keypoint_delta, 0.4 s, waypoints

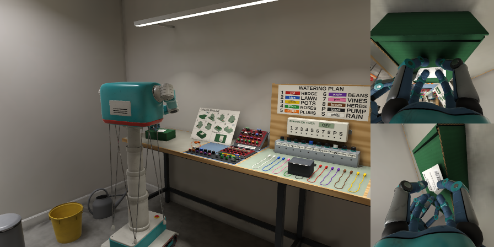R -262 491 2301, 52 57 63, -84 48 27, 30, tips 0 -22 123, 21 0 123, 0 22 124, -22 0 123. L -285 515 2398, 38 90 -21, -20 30 93, 22, tips 0 18 123, 18 0 123, 0 -17 123, -18 0 123. Base. Camera 1454, 0 20 98, 100 2 0

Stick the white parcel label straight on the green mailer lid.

R514499497475508518477494514t500500500i501500501m500500500r500500501 L500504500497502502499498493t500505502i500500500m500500500r500500499 B500500500
